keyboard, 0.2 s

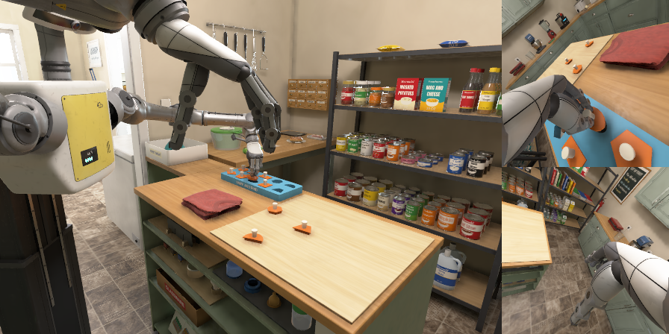R -38 79 395, 0 100 0, 100 0 -2, 104, tips 9 -10 133, 25 112 135, 7 113 135, -11 113 131. L 13 436 1375, 1 100 -3, -29 3 96, 6, tips 16 -37 135, 26 -62 135, 7 -57 136, -11 -47 60. Base. Camera 515, 0 28 96, 100 0 0

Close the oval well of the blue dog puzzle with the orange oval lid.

L> x6
